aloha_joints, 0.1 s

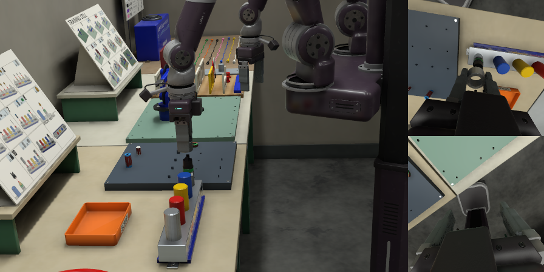R joints -20 9 34 110 0 26 20, 351 -80 155, 0 0 -100, 0 -100 0, 94. L joints 46 12 38 104 1 26 155, 290 425 139, 1 -1 -100, -37 93 -1, 34. Torso joints 806. Base. Camera -443 1526 648, 49 -80 -35, -86 -50 -6
[0.805, 0.203, 0.664, 1.809, 0.023, 0.461, 2.700, 0.37, -0.355, 0.159, 0.595, 1.928, 0.000, 0.462, 0.354, 1.00, 0.806, 0.000, 0.000, 0.000]

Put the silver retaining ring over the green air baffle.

[0.818, 0.206, 0.666, 1.810, 0.008, 0.460, 2.743, 0.00, -0.355, 0.159, 0.595, 1.928, -0.001, 0.461, 0.356, 1.00, 0.806, 0.000, 0.000, 0.000]
